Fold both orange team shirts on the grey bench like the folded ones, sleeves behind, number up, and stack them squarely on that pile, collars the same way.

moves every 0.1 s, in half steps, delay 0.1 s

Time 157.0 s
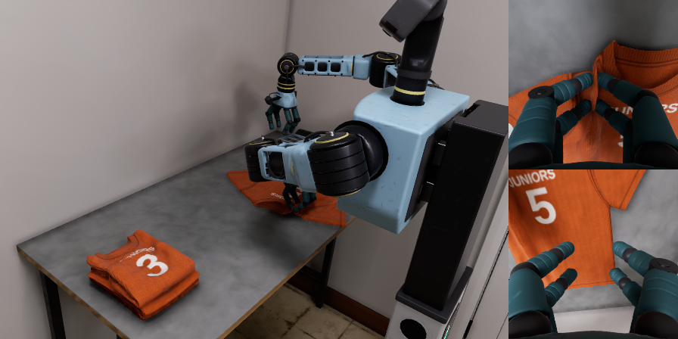C527 R531637607500600501430500571041t519471631i519529631m481529631r481471631e604575584 L545678546500600500421500561000t519509629i519493629m481492629r481508629e512608480

hold
hold
hold
hold
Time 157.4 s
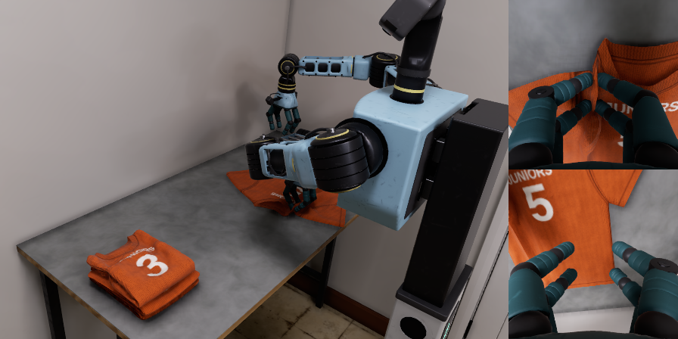C527 R532638609500600500430500571041t518471631i519529631m481529631r481471631e604575585 L546679548500600499421501561000t519509629i519493629m481492629r481508629e513608480

hold
hold
R507500501500506500500
R513500501500512500500
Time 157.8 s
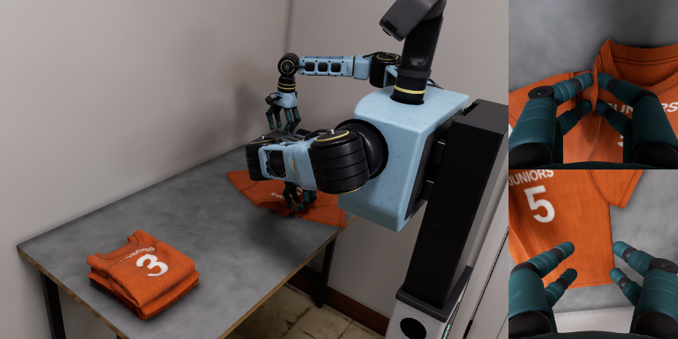C527 R532637609500600500430500571041t518471631i519529631m481529631r481471631e604575585 L545678547500600499421500561000t519509629i519493629m481492629r481508629e512608480

R522502501500520500500
R529506502500528500500
R538508507500538500500
R543510509500544500500
